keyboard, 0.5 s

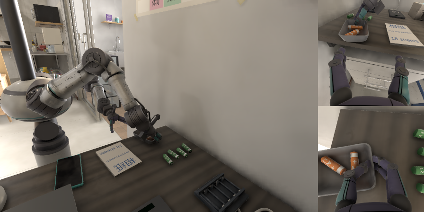R 3 361 554, 41 79 46, 75 1 -67, 0, tips 0 -4 95, 8 6 97, -8 5 96. L -155 357 630, 67 32 -67, -71 0 -71, 83, tips 0 50 96, 8 -49 97, -8 -49 97. Camera 381, 1 37 93, 100 -4 0

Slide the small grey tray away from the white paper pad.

R> d48 w26 q4
